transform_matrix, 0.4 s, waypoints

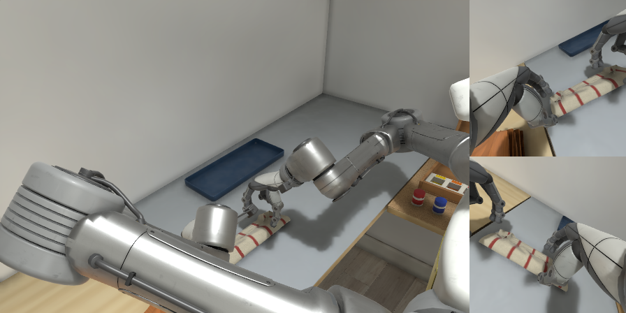R 554 -127 77, 1 15 -99, 100 -5 0, 56, tips 13 15 134, 25 87 136, 7 87 135, -11 44 71. L 568 35 73, -4 -26 -96, -99 13 0, 50, tips 13 -18 134, 25 -83 135, 7 -83 135, -11 -44 71. Base. Camera 91 482 747, 56 -63 -54, -76 -64 -5
right matrix: 0.050 0.999 0.009 0.554 0.988 -0.050 0.146 -0.127 0.146 0.002 -0.989 0.077; gripper: 0.056; thumb: 0.013 0.015 0.134; index: 0.025 0.087 0.136; middle: 0.007 0.087 0.135; ring: -0.011 0.044 0.071
left matrix: -0.130 -0.991 -0.037 0.568 -0.956 0.135 -0.262 0.035 0.265 0.001 -0.964 0.073; gripper: 0.050; thumb: 0.013 -0.018 0.134; index: 0.025 -0.083 0.135; middle: 0.007 -0.083 0.135; ring: -0.011 -0.044 0.071
base: 0.000 0.000 0.000

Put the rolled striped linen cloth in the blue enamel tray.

right matrix: 0.103 0.995 0.019 0.558 0.986 -0.104 0.133 -0.120 0.134 0.005 -0.991 0.052; index: 0.025 0.087 0.135; middle: 0.007 0.086 0.135
left matrix: -0.095 -0.995 -0.025 0.572 -0.960 0.099 -0.261 0.023 0.262 0.000 -0.965 0.018; thumb: 0.013 -0.017 0.134; index: 0.026 -0.084 0.135; middle: 0.007 -0.084 0.136
